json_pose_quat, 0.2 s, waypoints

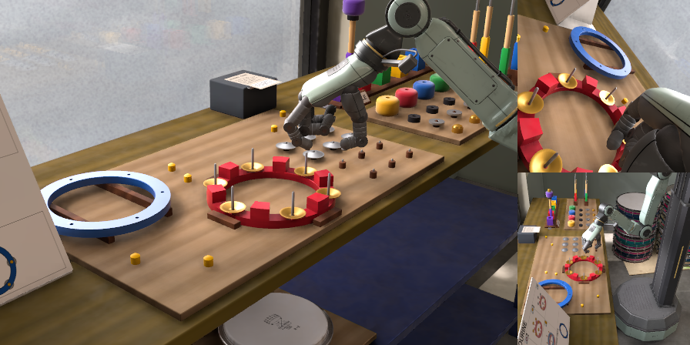R 493 191 869, 0 0 -100, 81 59 0, 28, tips 22 23 129, 22 89 131, 8 52 89, -13 49 79. Camera -97 1175 1320, 55 -74 -40, -80 -60 1
{"arm": {"position": [0.493, 0.191, 0.869], "rotation": [0.001, -0.454, -0.891, -0.001], "gripper": 0.028, "thumb": [0.022, 0.023, 0.129], "index": [0.022, 0.089, 0.131], "middle": [0.008, 0.052, 0.089], "ring": [-0.013, 0.049, 0.079]}}

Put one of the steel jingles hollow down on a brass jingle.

{"arm": {"position": [0.524, 0.155, 0.854], "rotation": [0.001, -0.454, -0.891, 0.001], "index": [0.022, 0.089, 0.130]}}
